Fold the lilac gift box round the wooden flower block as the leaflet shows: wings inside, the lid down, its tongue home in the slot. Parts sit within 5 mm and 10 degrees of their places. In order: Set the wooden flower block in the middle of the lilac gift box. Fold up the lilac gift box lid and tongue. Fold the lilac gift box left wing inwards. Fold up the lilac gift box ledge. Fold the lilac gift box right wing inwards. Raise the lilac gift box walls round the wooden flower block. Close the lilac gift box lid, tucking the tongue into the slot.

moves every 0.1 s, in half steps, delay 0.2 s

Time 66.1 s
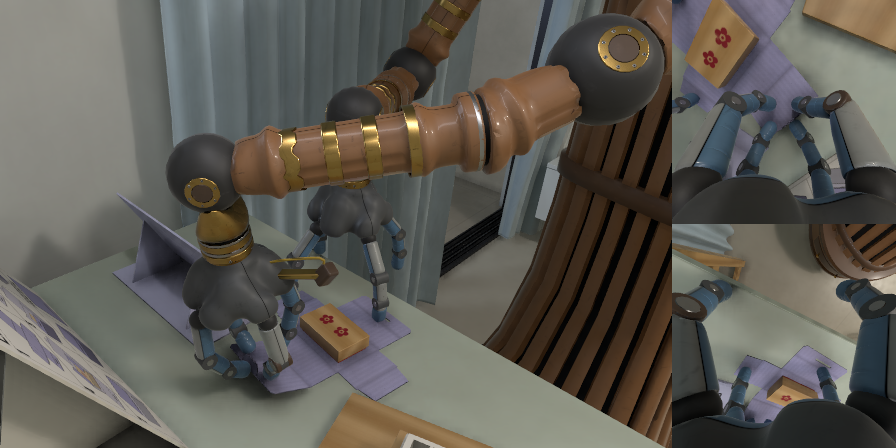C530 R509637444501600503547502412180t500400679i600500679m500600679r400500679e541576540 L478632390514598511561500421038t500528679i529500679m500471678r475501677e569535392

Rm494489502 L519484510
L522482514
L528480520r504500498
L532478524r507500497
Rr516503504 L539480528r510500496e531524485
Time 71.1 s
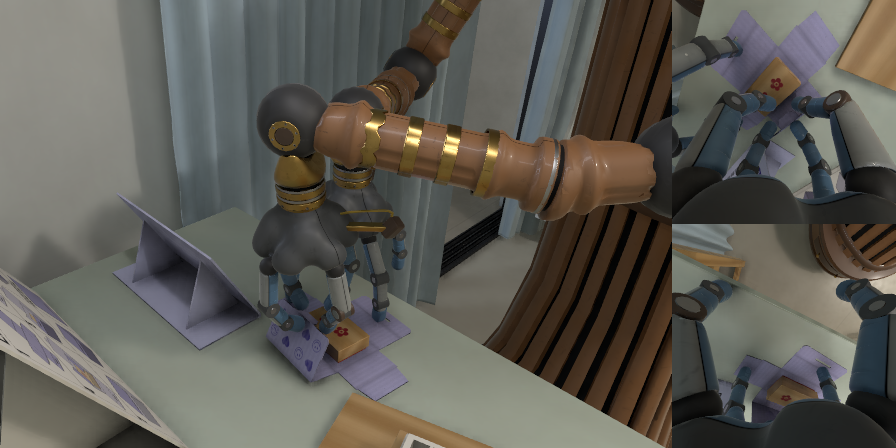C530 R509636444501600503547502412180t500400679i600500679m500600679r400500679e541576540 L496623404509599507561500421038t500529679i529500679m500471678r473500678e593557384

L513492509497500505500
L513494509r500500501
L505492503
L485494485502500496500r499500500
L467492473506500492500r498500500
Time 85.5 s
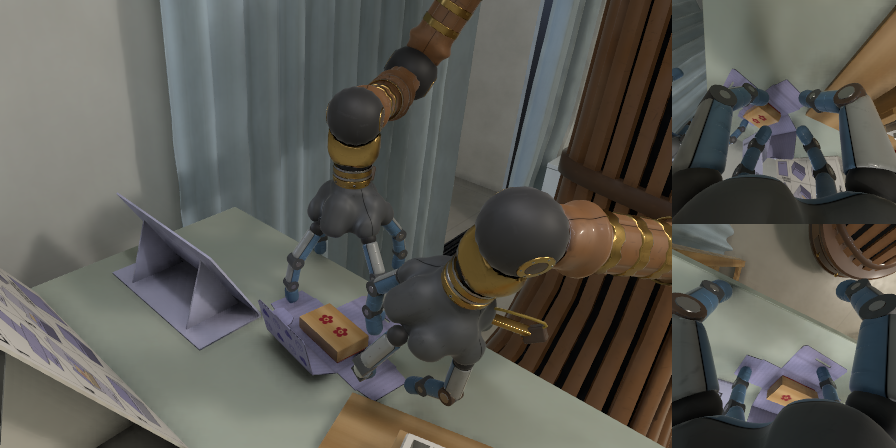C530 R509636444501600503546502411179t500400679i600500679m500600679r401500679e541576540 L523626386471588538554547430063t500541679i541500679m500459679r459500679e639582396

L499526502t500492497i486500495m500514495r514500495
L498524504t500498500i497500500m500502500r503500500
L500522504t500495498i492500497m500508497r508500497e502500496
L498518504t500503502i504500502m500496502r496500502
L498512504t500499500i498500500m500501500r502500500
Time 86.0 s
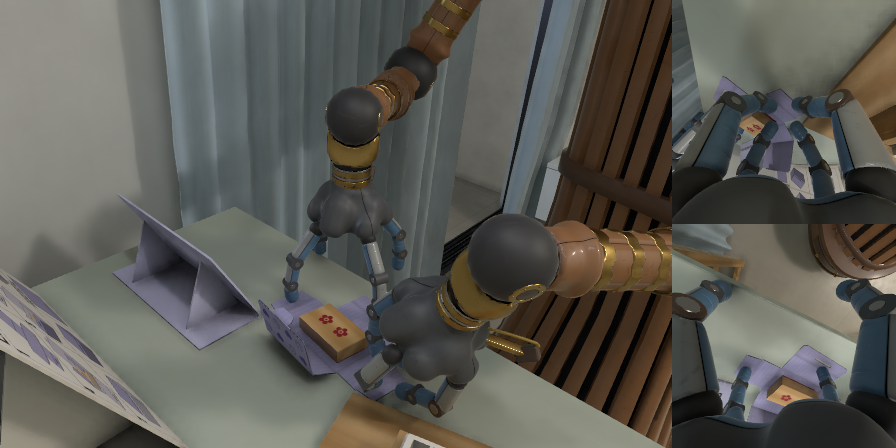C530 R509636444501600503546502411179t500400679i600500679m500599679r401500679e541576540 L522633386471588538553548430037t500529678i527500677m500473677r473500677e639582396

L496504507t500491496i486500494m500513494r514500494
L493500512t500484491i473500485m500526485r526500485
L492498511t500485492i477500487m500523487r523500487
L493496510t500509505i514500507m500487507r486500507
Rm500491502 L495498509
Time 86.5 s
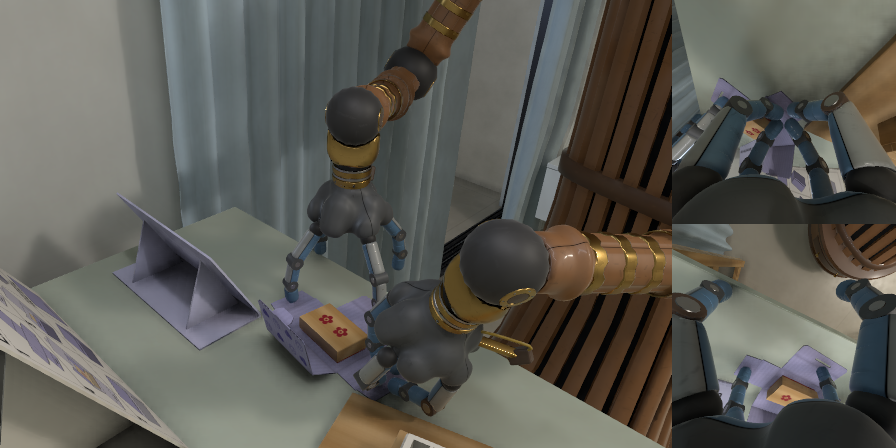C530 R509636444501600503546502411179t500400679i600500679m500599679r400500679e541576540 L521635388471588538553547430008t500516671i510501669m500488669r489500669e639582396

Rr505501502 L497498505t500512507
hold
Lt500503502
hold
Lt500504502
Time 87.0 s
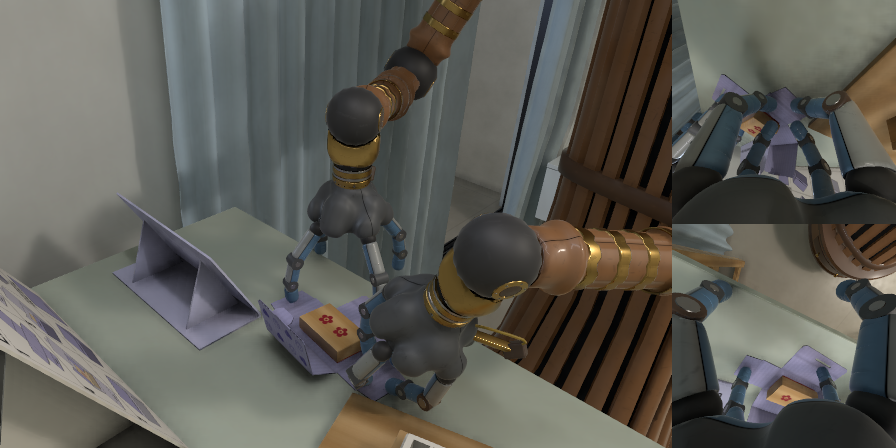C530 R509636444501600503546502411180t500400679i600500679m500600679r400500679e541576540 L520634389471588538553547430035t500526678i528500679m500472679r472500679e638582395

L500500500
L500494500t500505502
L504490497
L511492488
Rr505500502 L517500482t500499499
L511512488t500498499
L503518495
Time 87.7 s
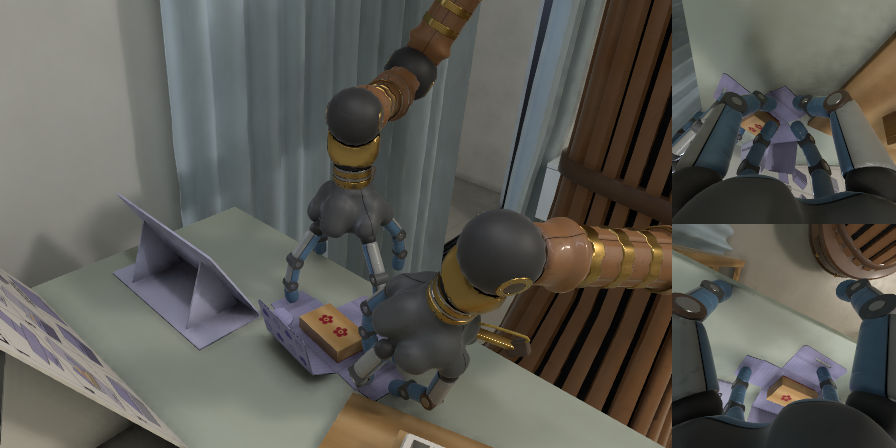C530 R509636444501600503546502411180t500400679i600500679m500600679r400500679e541576540 L520633388471588538553547430039t500531680i528500679m500472679r472500679e639582395

Rm501491503
hold
L499504502
Lt500504502
L498502504t500505502
Rm501492502 L494500511t500506503
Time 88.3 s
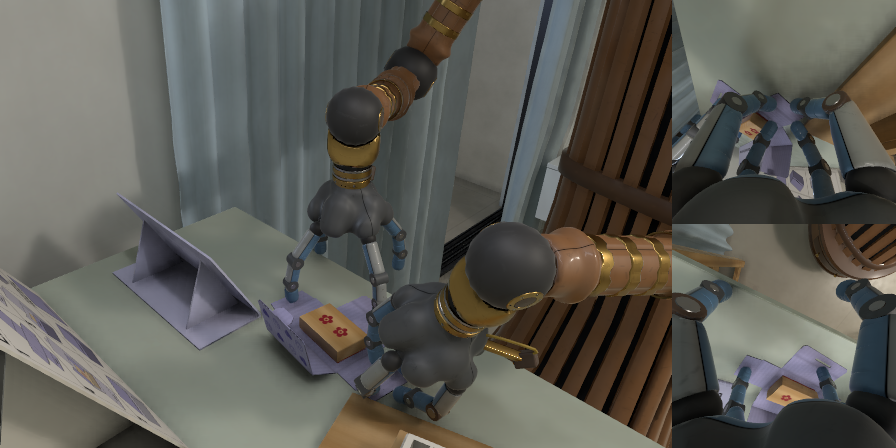C530 R509636444501600503546502411179t500400679i600500679m500600679r400500679e541576540 L522635386471588538553547430034t500526677i528500679m500472679r472500679e639582396

L490500515
L489502517t500505503
L490502515
L494502511t500505502
L496502507
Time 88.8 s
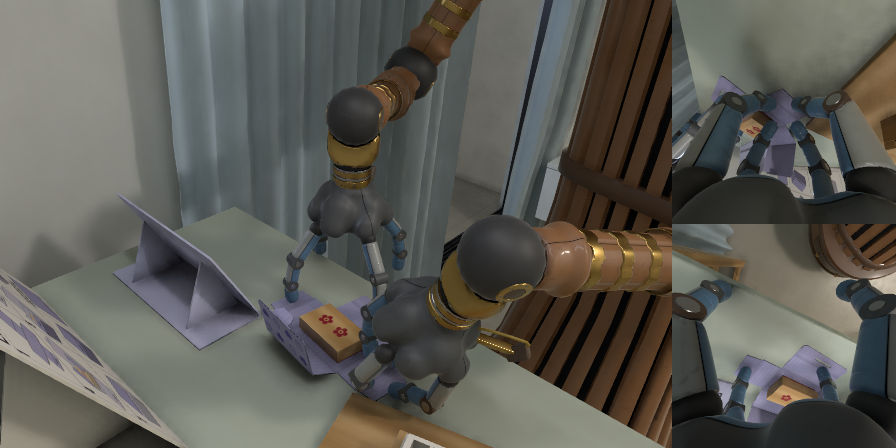C530 R509636444501600503546502411179t500400679i600500679m500600679r400500679e541576540 L520634388471588537553547430037t500528679i528500679m500472679r472500679e638582396

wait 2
Lt500502501
L499504506
L499500506t500501501
L499496506
L497492505
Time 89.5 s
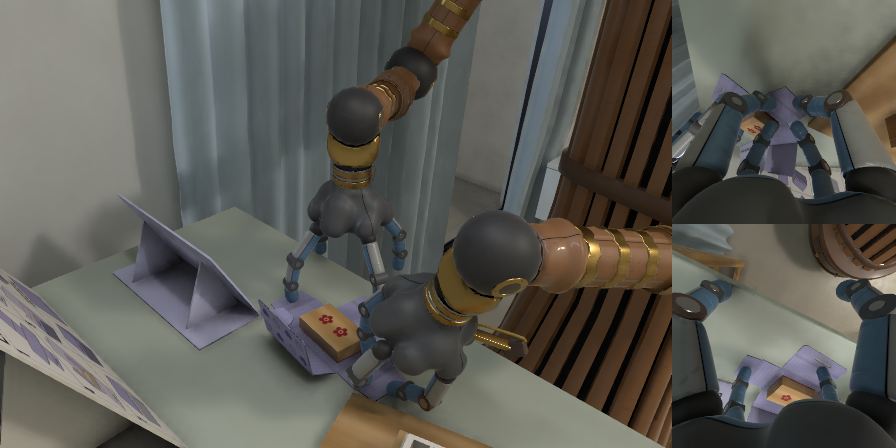C530 R509636444501600503546502411179t500400679i600500679m500599679r400500679e541576540 L520634389472588537554547430039t500531680i528500679m500472679r472500679e638582395

Rm501493502 L497488505t500498499
Rr504499501 L496486507t500496499
L495486509t500495498
L494488511t500494498
L493490512t500492497
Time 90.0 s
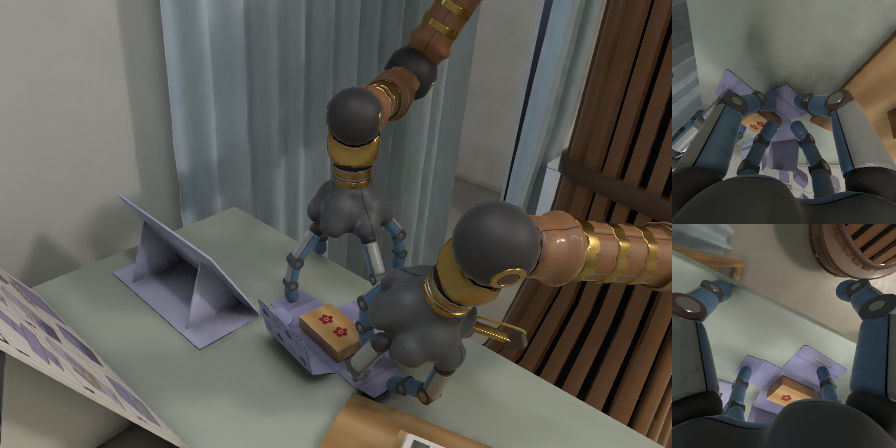C530 R509636444501600503546502411179t500400679i600500679m500599679r401500679e541576540 L519631389472588537554547430043t500534681i528500679m500472679r472500679e638581395

L492490514t500491496
L493492512t500490496
L507502495t500491496
Rm501494502r504500501 L519512476
L522520471t500499500
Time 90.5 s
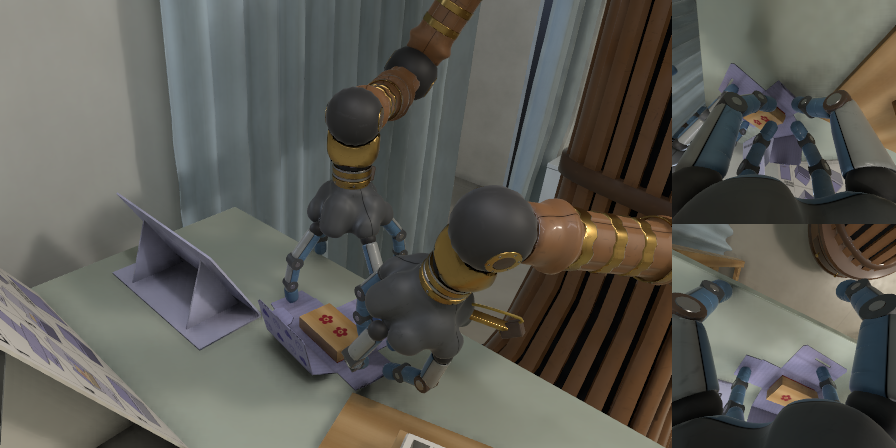C530 R509636444501600503546502411179t500400679i600500679m500599679r400500679e541576540 L518628391472588537553547430036t500527678i528500679m500472679r472500679e637581394

L518524480t500504502
Rr504499502 L508522493
L498514504
L493504510
L492500511t500501500
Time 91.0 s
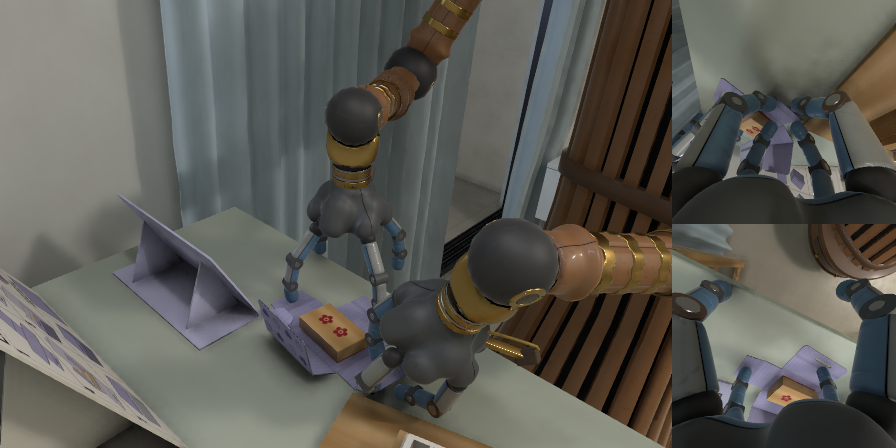C530 R509637444501600503546502411180t500400679i600500679m500600679r400500678e541576540 L522634386471588538553548430036t500528678i528500679m500472679r472500679e639582396

L492496511
L493490510
L493486510
L491486513
Rr504499502 L489484517
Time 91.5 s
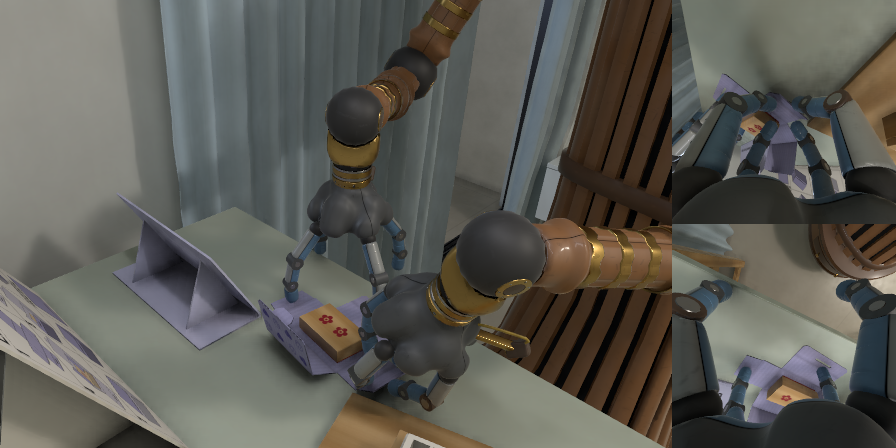C530 R509636444501600503546502411180t500400679i600500679m500600679r400500679e541576540 L520633388471588538553547430038t500529679i528500679m500472679r472500679e638582396

L488482518t500499500
L492488511
hold
Lt500499500
hold
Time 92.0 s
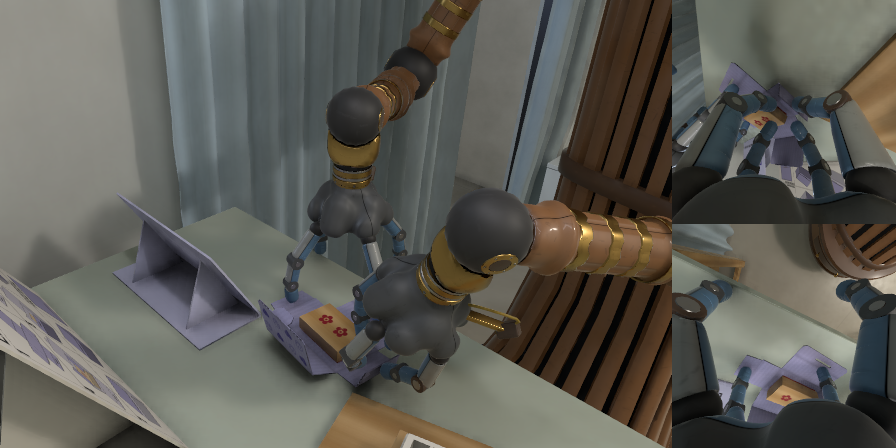C530 R509636444501600503546502411180t500400679i600500679m500600679r400500679e541576540 L518629392472588538553547430038t500529679i528500679m500472679r472500679e637581395

L502502501
L502510501
Rr504498501 L500520500
L499522502
L498516504
L496506507
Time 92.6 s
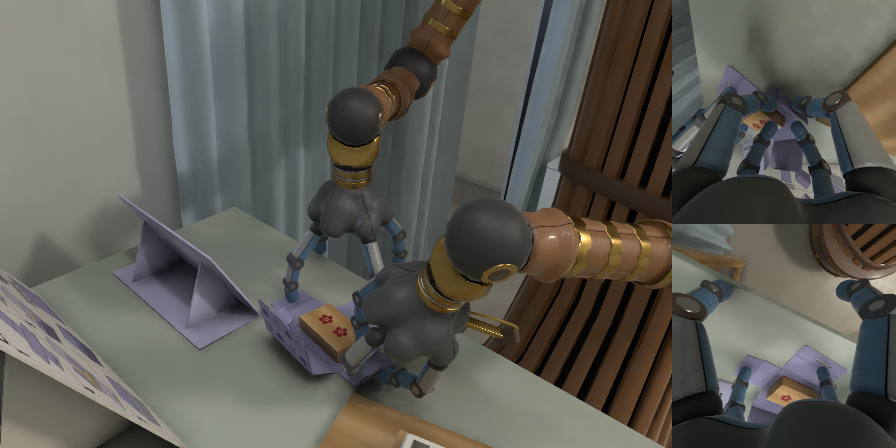C530 R509636444501600503546502411180t500400679i600500679m500600679r400500679e541576540 L518631392471588538553547430037t500529679i528500679m500472679r472500679e637581395

L495496509
L495488509e497496489
L495484509
L493480510
L491478513t500498499
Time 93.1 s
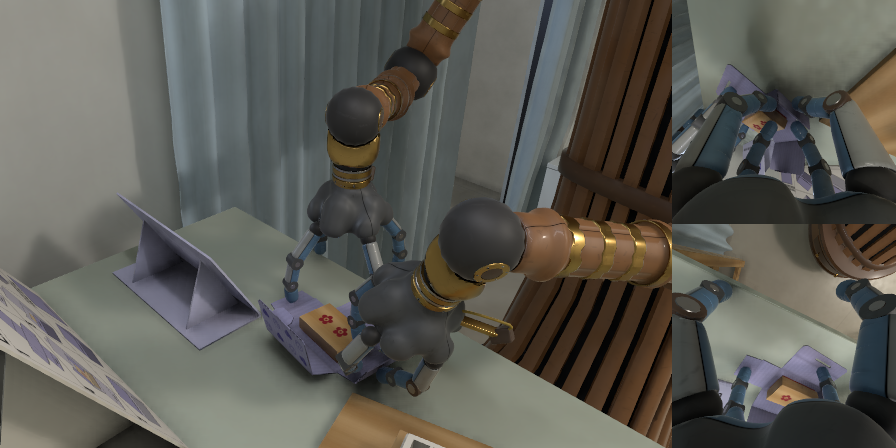C530 R509636444501600503546502411179t500400679i600500679m500600679r400500679e541576540 L517632393471588538553547430038t500529679i528500679m500472679r472500679e636581395

Rm502494502 L489478517
Rr503499502 L488478518
L484478521
L483480523
L482482525
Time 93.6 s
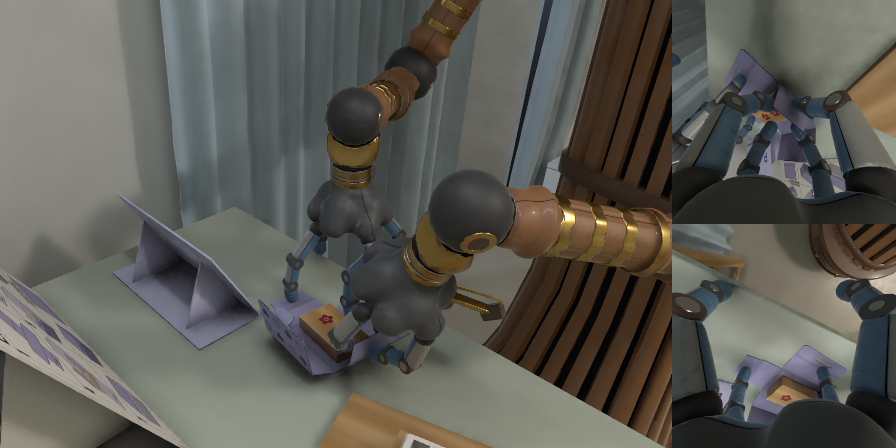C530 R509636444501600503546502411179t500400679i600500679m500600679r400500679e541576540 L514627397471588538553547430037t500529679i528500679m500472679r472500679e634580393

L482484525
L482488525504500502500
L483490523506500506500
Rm502494502 L483494523508500506500
Rr503498501 L483498523508500506500
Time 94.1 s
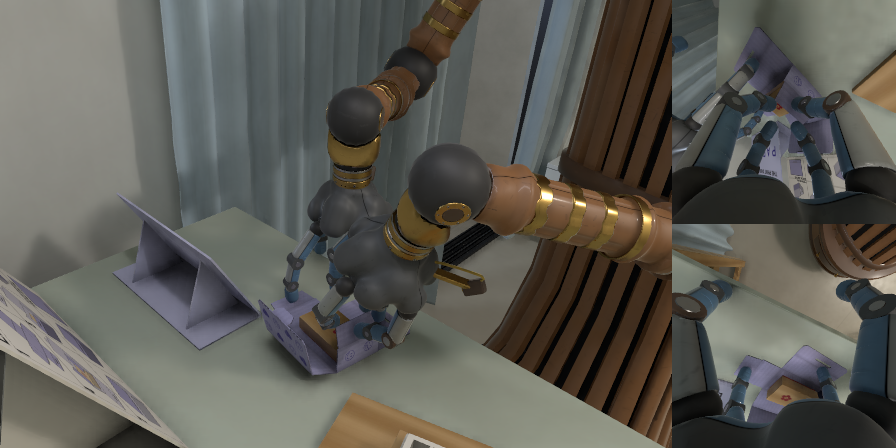C530 R509636444501600503546502411180t500400679i600500679m500600679r400500679e541576540 L509622404471587539553549430037t500528679i528500679m500472679r471500679e630579392

L485506519506500506500
L488512518505498503500t500501500
L492518514
Rr503498501 L495520509501500503500
L498520504
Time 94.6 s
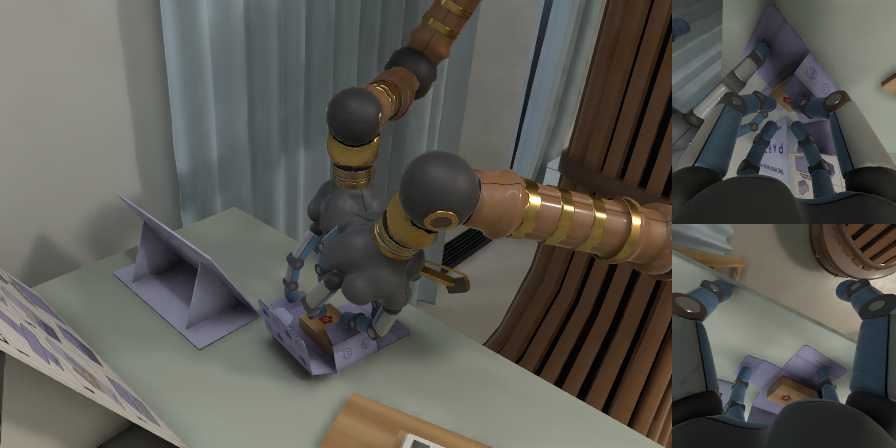C530 R509636444501600503546502411180t500400679i600500679m500600679r400500679e541576540 L504623409467584544551554434036t500528678i528500679m500472679r471500679e629579393

L501520498500500500500t500501501
L506512494
L507504490t500503502
L512500486t500505503
L515498481t500507503
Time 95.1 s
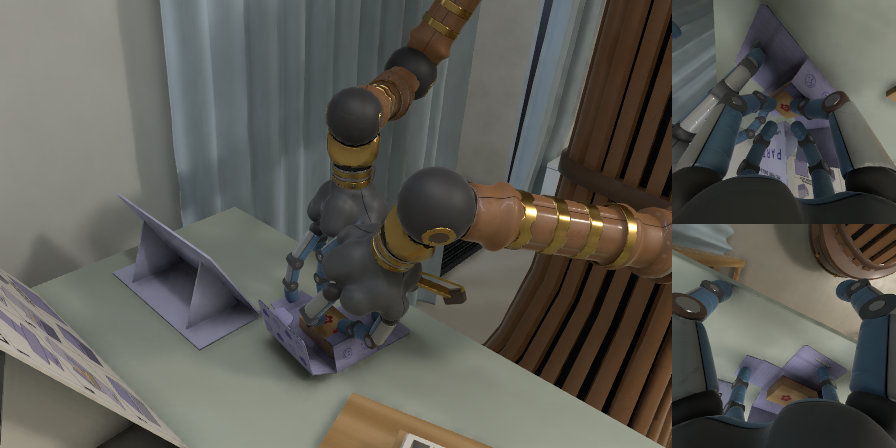C530 R509636444501600503546502411180t500400679i600500679m500600679r400500679e541576540 L504627409467584544551555434033t500524677i528500679m500472679r471500679e630579394

L516502479498500499500t500507503
L515506481496500498500t500507502
L514508483497500496500t500508503
Rr503498501 L512512486497500496500
L508516489496500498500t500509503
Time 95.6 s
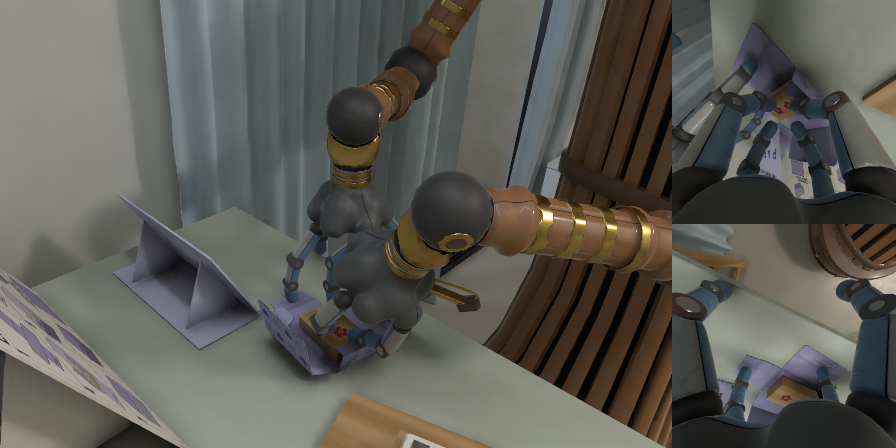C530 R509636444501600503546502411180t500400679i600500679m500600679r400500679e541576540 L508627405467584542551554433034t500526678i528500679m500472679r471500679e632580395

L506518492496500498500t500510504
L505518496t500510504
Rr503498501 L504516497t500511505
L501498503499500497500t500512505
L498478508497500496500t500512505i502502500
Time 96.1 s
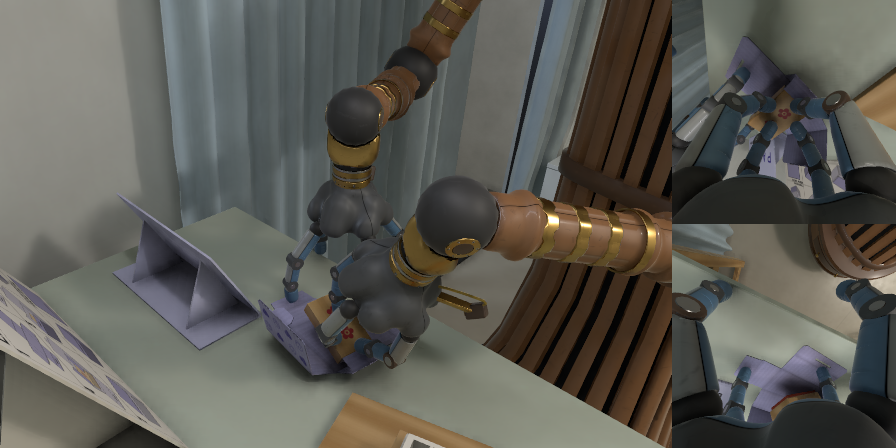C530 R509637444501600503546502411180t500400679i600500679m500600679r400500679e541576540 L510629402469586540553551432034t500526677i528499678m500472679r472499679e633580395

Rm503495502 L501462498496500498500i501501500e494494481
L512456486496502498500t500501500
L520462475t500499500
L520470475t500495498
L514482483500500500500t500493498
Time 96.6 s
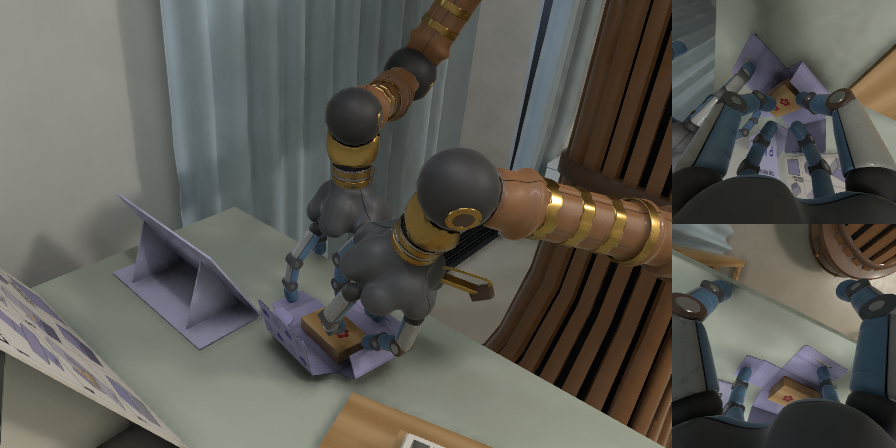C530 R509637444501600503546502411180t500400679i600500679m500600679r401500678e541576540 L511621400471588538553547430045t500537682i529500679m500472679r472500679e632580392

Rr502497502 Lt500494498
hold
Lt500498499
Rm502495501
Rr502497501
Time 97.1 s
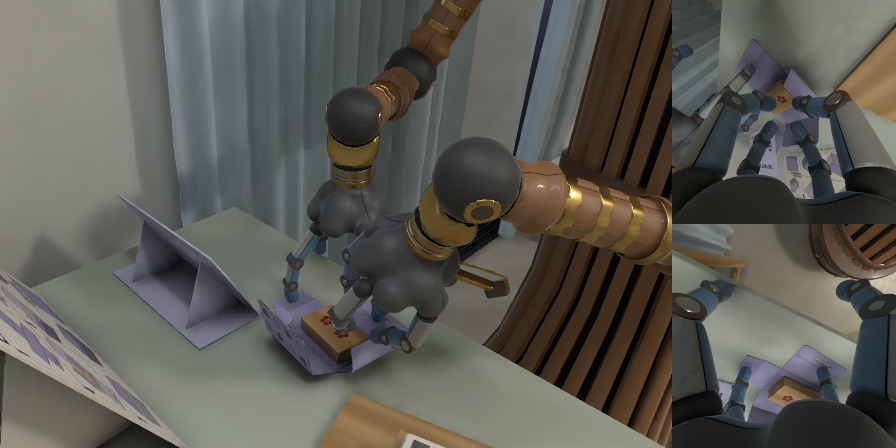C530 R509636444501600503546502411180t500400679i600500679m500600679r400500679e541576540 L514618397471588538553547430038t500530679i529500679m500472679r472500679e633580391

L495494497498500495500
L485482494497502489500
L472472489493504483500
L458464484490504476500
L448468490487504470500
Rm503495502 L440480502485504469500
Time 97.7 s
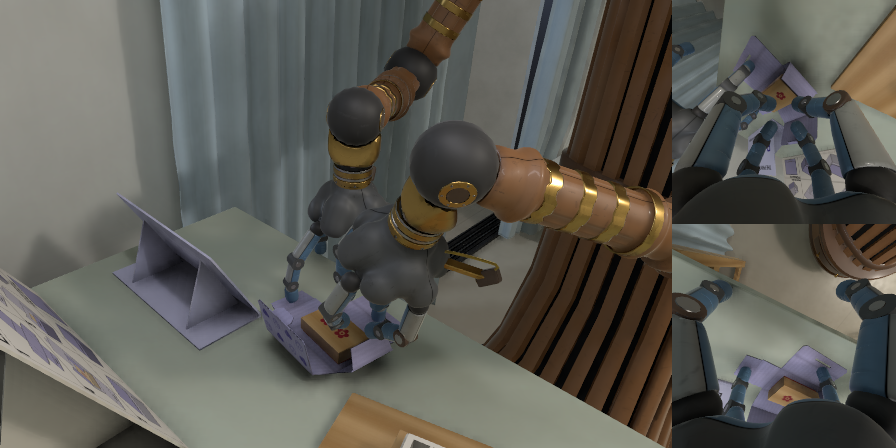C530 R509636444501600503546502411179t500400679i600500679m500600678r400500679e541576540 L511615396478591536556541428037t500529679i529500679m500472679r472500679e626575384

Rr502498500 L437490512487504470500
L438494514487504470500
L442500514488504471500
L452510508490504476500
L461516504493502480500
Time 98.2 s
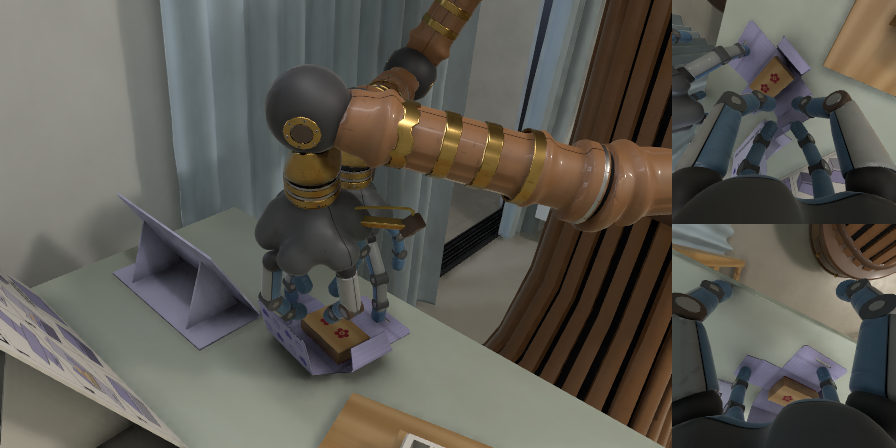C530 R509637444501600503546502411179t500400679i600500679m500600678r400500679e541576540 L497611395504597526561518423037t500529679i529500679m500472679r472500679e594553376

L474532502497500485500
Rm502495503r502497502 L489554503503500490500
L505562503504500493500
L512552504502500496500
L512534504498500504500
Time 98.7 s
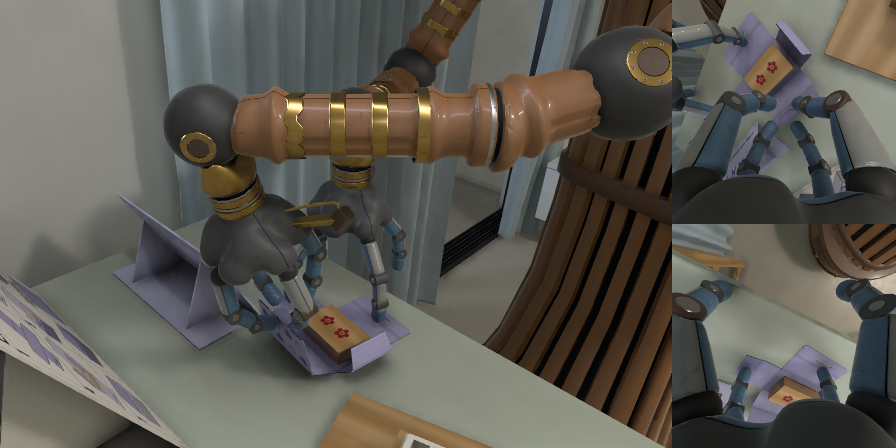C530 R509637444501600503546502411180t500400679i600500679m500600679r400500678e541576540 L487618397527594521561500421037t500529679i529500679m500472679r472500679e571536387

L516514509492500511500
Rm503495501 L519502510489500517500
L521494511488500518500
L522490514486500517500e560546473
Rm503495501 L523488517485500519500e559546479
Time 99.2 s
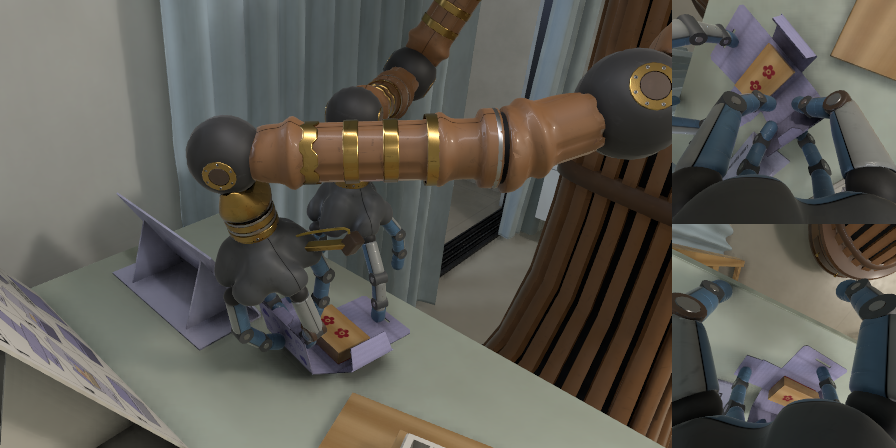C530 R509636444501600503546502411180t500400679i600500679m500600680r400500679e542576540 L490626399522596517561500421037t500529679i529500679m500472679r471500679e578543387

Rr502497501 L523490517484500521500e561548487
L525492518483500523500
L526494519483500523500
L526496519484500521500
L523498517486500517500
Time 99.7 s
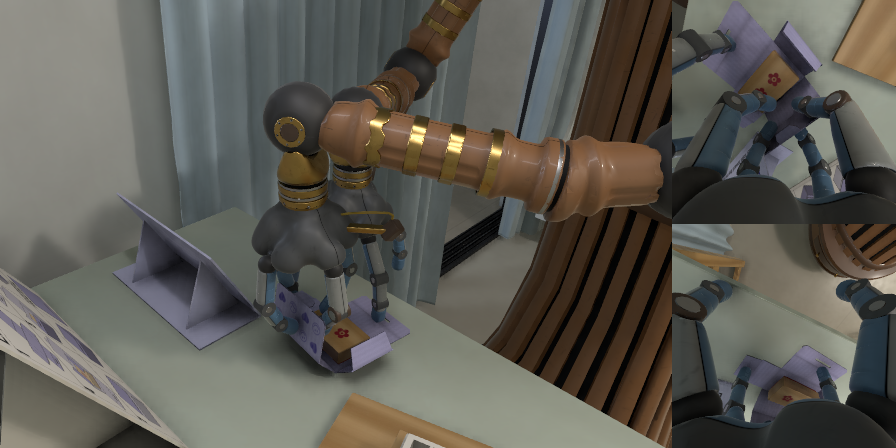C530 R509636444501600503546502411180t500400679i600500679m500600679r400500679e542576540 L494623403505600504561500421037t500529679i529500679m500472679r471500679e596558382

L504502505496500503500
L486506488509500487500r502500499
L473506479516500479500
L471506478517500477500r503500499
L473504479516500479500
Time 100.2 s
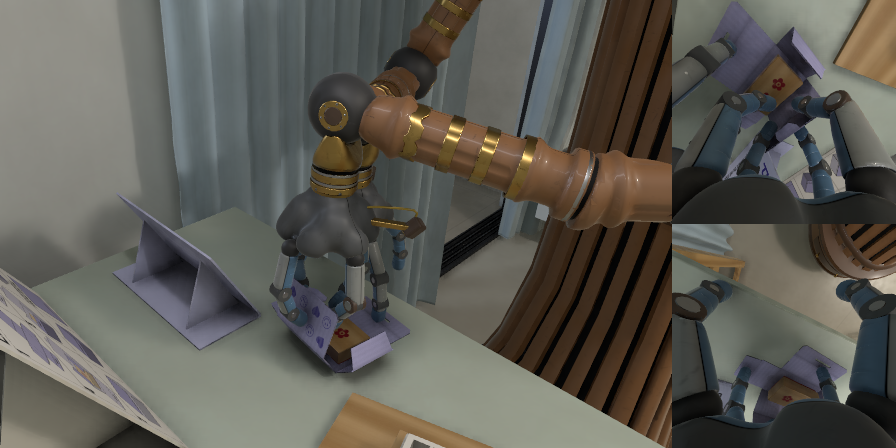C530 R509636444501600503546502411180t500400679i600500679m499600679r400500679e541576540 L498623405493600495561500421037t500529679i529500679m500472679r470500679e602562382

L475502480513500484500
L484500487508500493500r501500500
Rr502497500 L496498495r499500500
hold
hold
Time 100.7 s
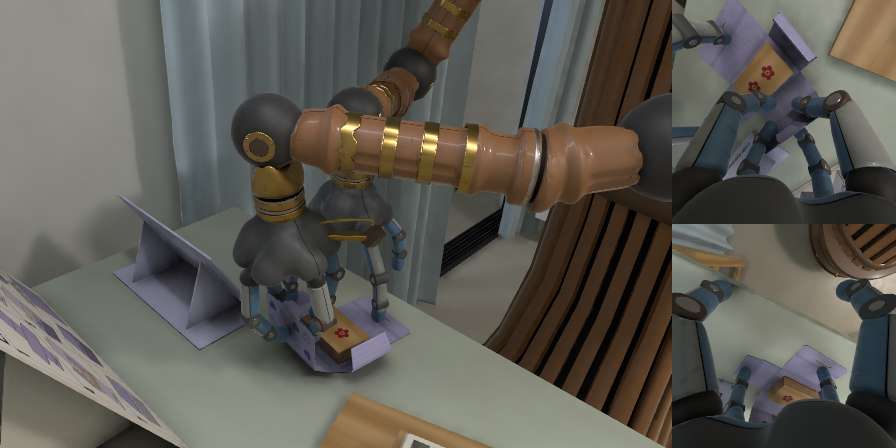C530 R509637444501600503546502411180t500400679i600500679m500600679r400500679e542576540 L491624400511599509561500421037t500529679i529500679m500472679r472500679e587551383

Lt500502500i502500500m500497500r497500500
Lt500508500i508500500m500492500r492500500
Rr502497502 Lt500513500i513500500m500486500r487500500
Lt500517500i517500500m500483500r483500500
Lt500518500i518500500m500481500r481500500
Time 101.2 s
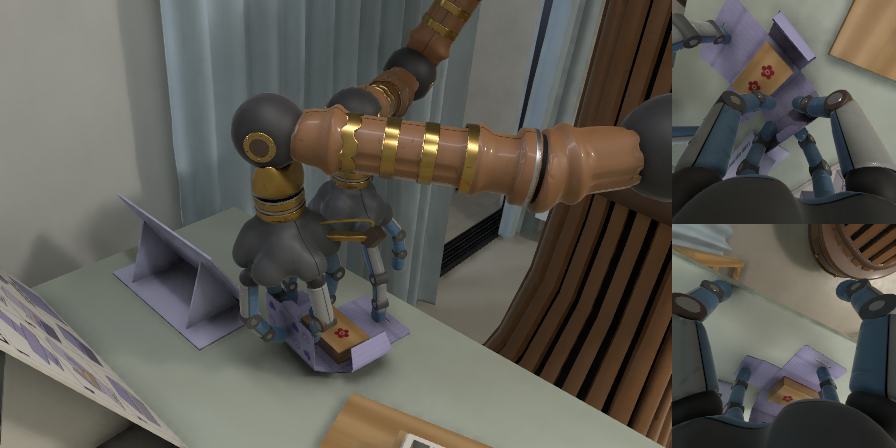C530 R509637444501600503546502411180t500400679i600500679m500600679r400500678e541576540 L491624400511599509561501421042t500531679i531500679m500469679r469500678e587551383

Lt500518500i519500500m500481500r481500500
Rm503496502 Lt500517500i519500500m500481500r481500500
Lt500517500i519500500m500481500r481500500
Lt500518500i519500500m500481500r481500500
Lt500518500i519500500m500481500r481500500
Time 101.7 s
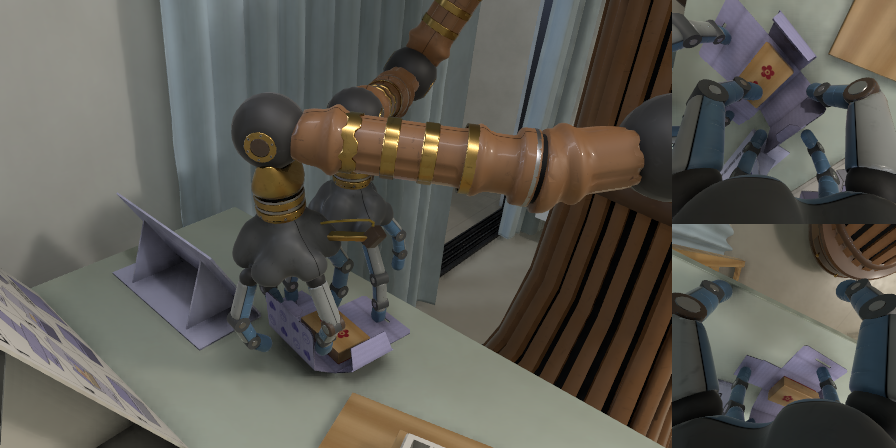C530 R509637444501600503546502411180t500400679i600500679m500600679r400500679e541576540 L491624400511599509561501421090t500556679i554500679m500446679r446500679e587551383

Lt500518500i519500500m500481500r481500500
Lt500518500i519500500m500481500r481500500
Lt500518500i519500500m500482500r481500500
Lt500515500i518500500m500482500r482500500
Lt500517500i518500500m500482500r482500500
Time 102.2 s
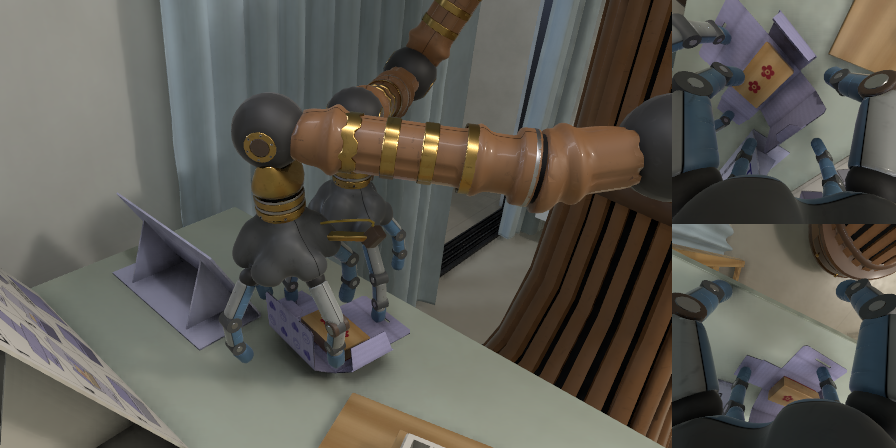C530 R509636444501600503546502411180t500400679i600500679m500600679r400500679e541576540 L491624400511599509561501421147t500583679i582500679m500417679r417500679e587551383

Lt500510500
Lt500508500
Lt500504500
Lt500501500
hold
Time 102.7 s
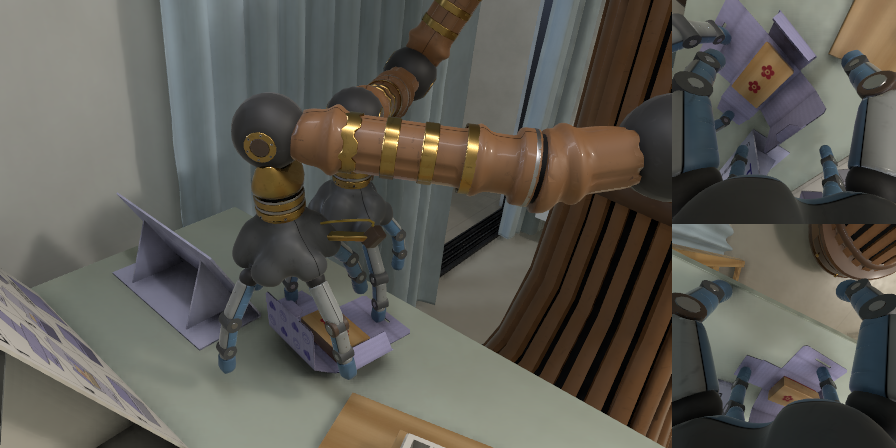C530 R509636444501600503546502411180t500400679i600500679m500600679r400500679e541576540 L491624400511599509561501421195t500608679i609500679m500391679r390500679e587551383

Rr502497501 L501498498
L501490498
Rm504495501 L500478500
L502464501
L503454499
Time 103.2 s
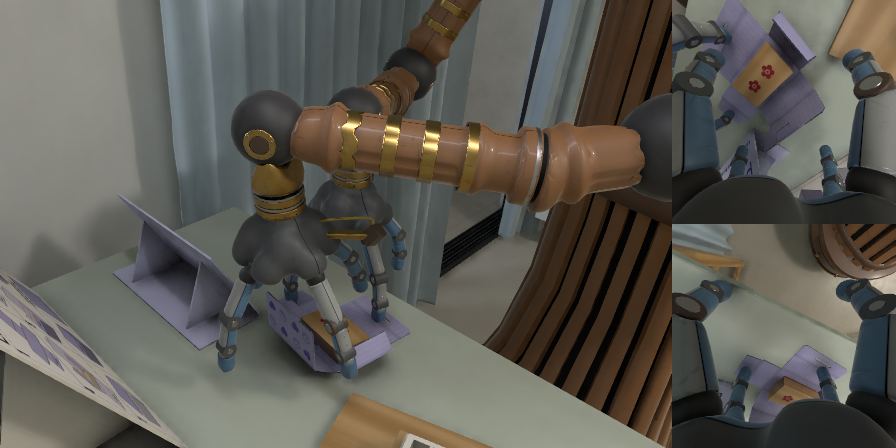C530 R509636444501600503546502411180t500400679i600500679m500600679r400500679e541576540 L491624400511599509561501421195t500609679i609500679m500390679r390500679e587551382

L513452493497498501500
L527454487496496503500
L543468480494494506500
Rm503495502 L554486475494494508500e561532476
L558498472494494508500
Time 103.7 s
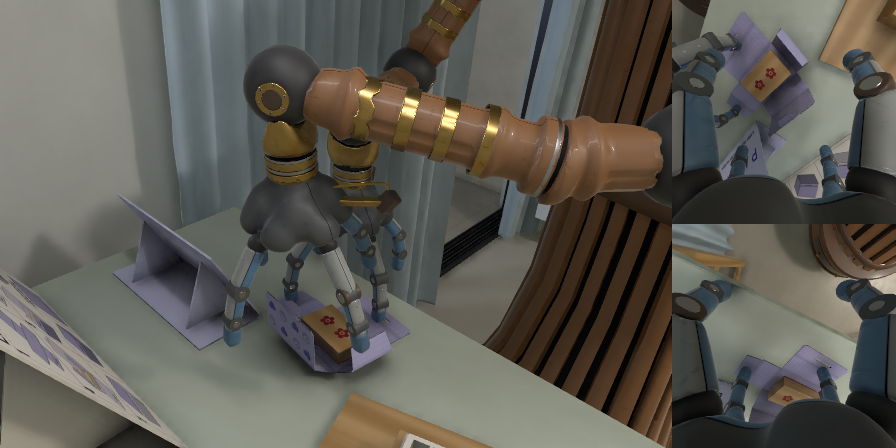C530 R509637444501600503546502411180t500400679i600500679m500600678r400500679e541576540 L493612399509599507562500422195t500609679i609500679m500390679r390500679e590551379

L558500472494494508500
L556506471494494506500
L554510468496496503500
L553516465498498499500
L551518464
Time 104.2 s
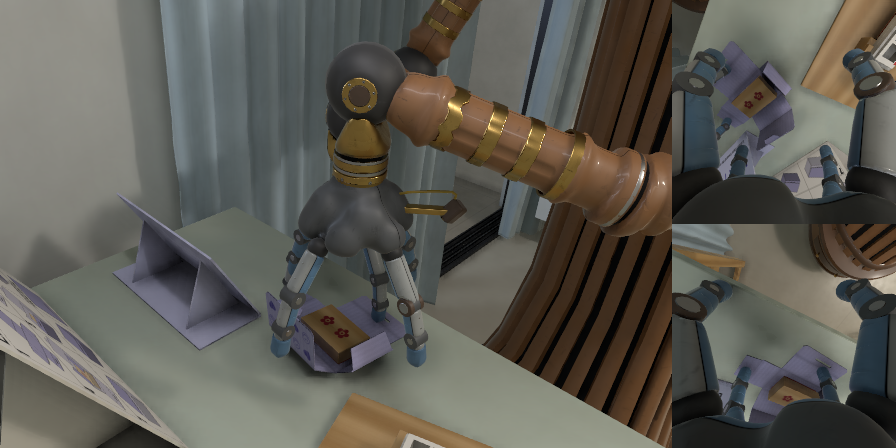C530 R509637444501600503546502411180t500400679i600500679m500600679r400500679e541576540 L509611390499600501567501426195t500609679i609500679m500390679r390500679e609562375

L547520464
Rm503496502 L545526467
L535538473
L523548483
Rm503496502 L513550493e515508506
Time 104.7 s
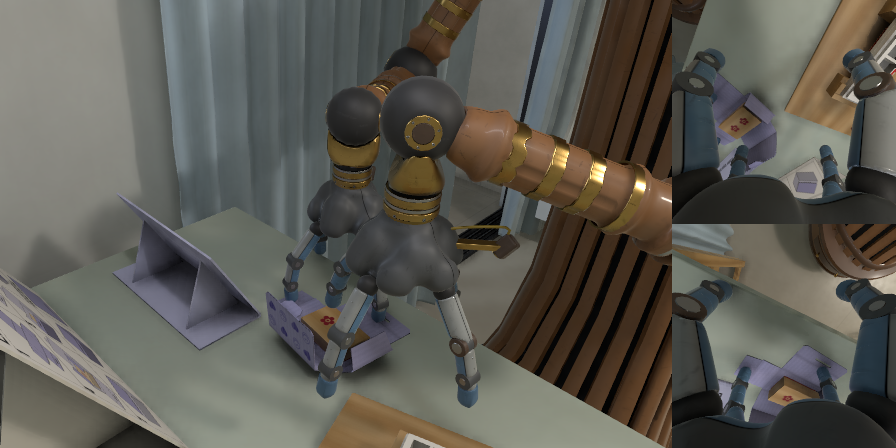C530 R509636444501600503546502411180t500400679i600500679m500600679r400500679e541576540 L522617381499600501567501426195t500609679i609500679m500390679r390500679e623569376

L504544500
L500532500
L500522500
L502518501
L502518501
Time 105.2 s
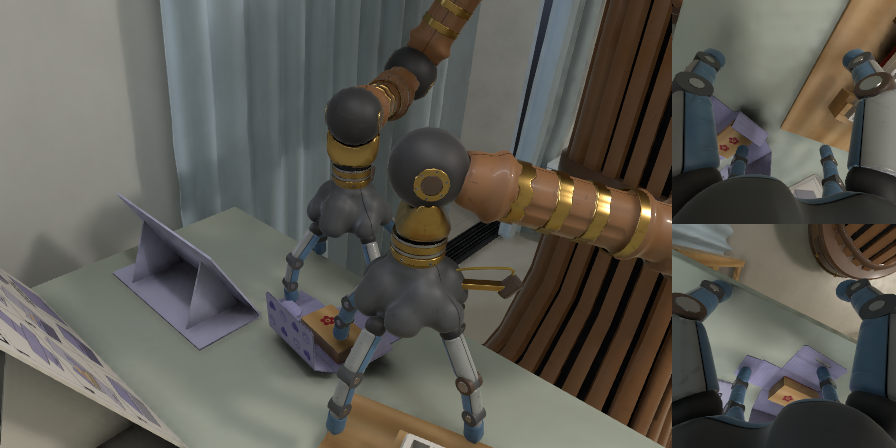C530 R509636444501600503546502411180t500400679i600500679m500600679r400500679e541576540 L524628379500600501567501426195t500609679i609500679m500390679r390500679e627572378

L499512502
L498508504
L498506504
L498506504
L497506505m500499500
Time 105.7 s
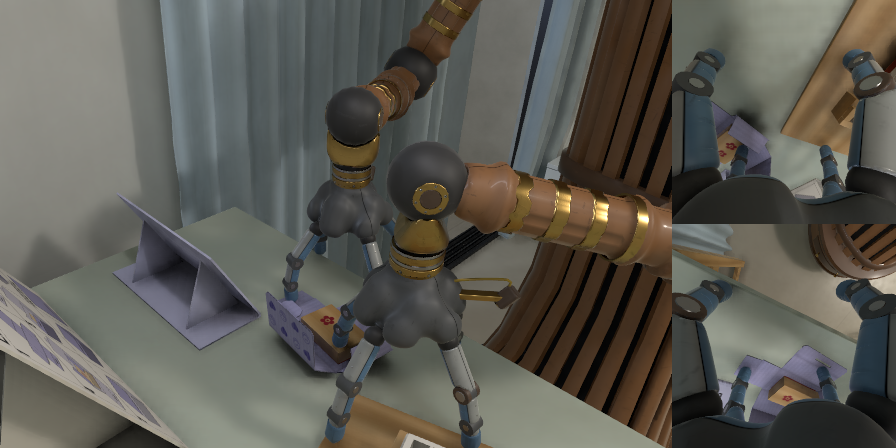C530 R509636444501600503546502411180t500400679i600500679m500600679r400500679e541576540 L524631379499600501567501426195t500609679i609500679m500391679r390500679e628572379

Lm500499499
hold
Rm503496501
hold
hold
R504512509511500497500t500505500i495500500m501495500r506499500 L499508502
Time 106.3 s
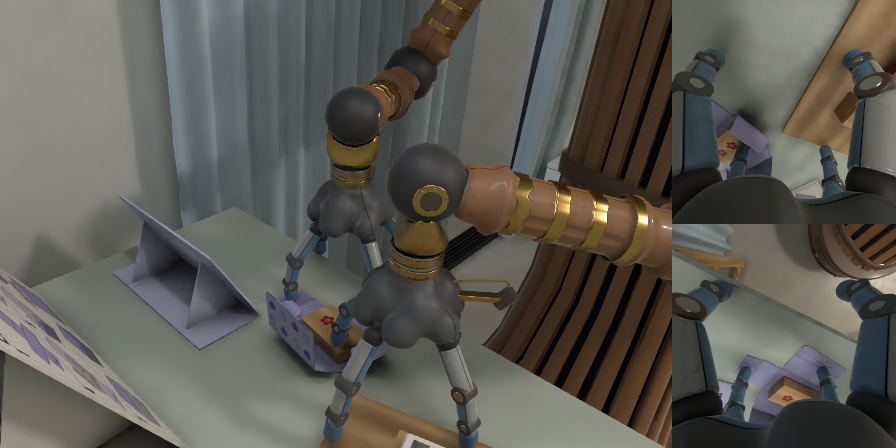C530 R509636444501600503546502411179t500400679i600500679m500600679r400500679e541576540 L523632380499600502567502426195t500609679i609500679m500390678r390500679e628573379

R504498509508502498500t500511500i490500500m500490500r511500500 L498512504495500497500
R504478509508502498500t500511500i488500500m500488500r512500500 L499514506494500494500
R504460505505500498500t500508500i488500500m499488500r512500500 L501516507
R506468497502496501500t500505500i488500500m500488500r512500500 L502516505493500492500m498503502
R510486490498494504500t500504500i488500500m500488500r513500500 L502516505
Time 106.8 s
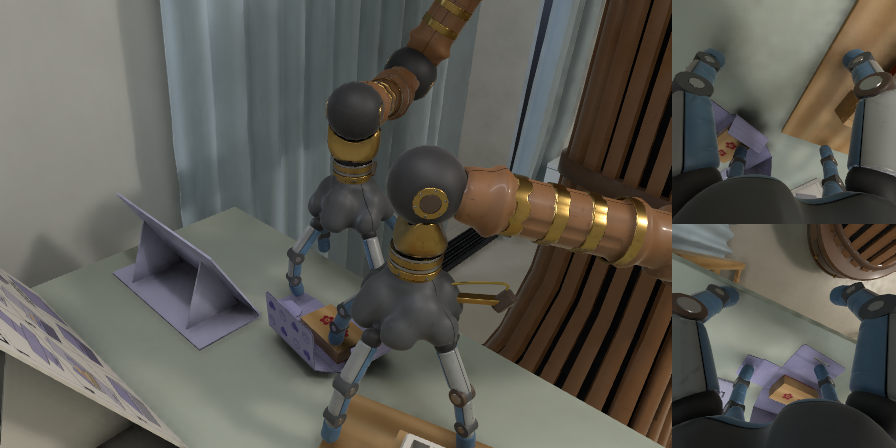C530 R510633445501600504545503411159t500411679i590500679m500590679r410500679e542576540 L523632380498600502567503426195t500609679i609500679m501388677r390500679e628573379

R513496484497492505500t500505500i488500500m500488500r513500500 Lm498505503
R518496480494490508500t500507500i488500500m500488500r512500500
R520494475491488509500t500509500i488500500m500488500r512500500 Lm498506503
R521492473491488509500t500509500i488500500m500488500r512500500 Lm498506503
R522494471491488509500t500509500i488500500m500488500r512500500 Lm498507503
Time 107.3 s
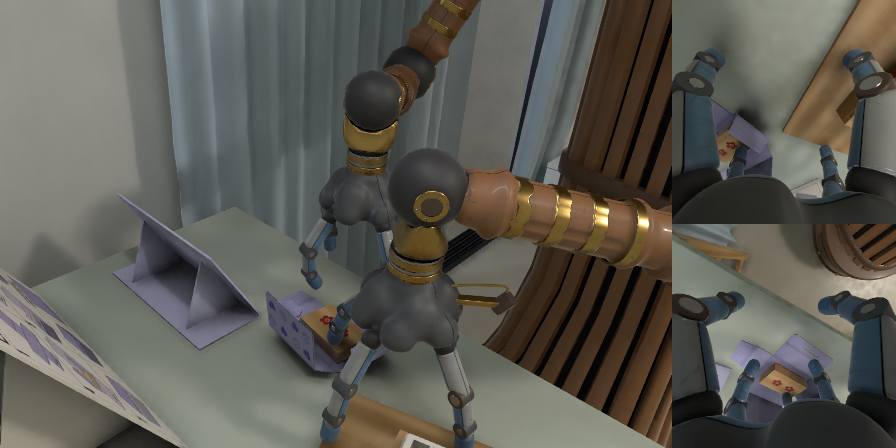C530 R513630440496600500551502414133t500419679i572500679m500572679r428500679e541576540 L523633380497600503567504426195t500609679i609500679m500387678r390500679e628573380

R523496469491490509500t500510500i488500500m500488500r512500500 L502514505490498490500
R525498466494492506500t500511500i488500500m500488500r512500500 Lm498508503
R527502462495494504500t500512500i488500500m500488500r512500500
R528508461t500512500i488500500m500488500r512500500 L503516504490500490500
R525514461t500512500i488500500m500488500r512500500 Lm498508503
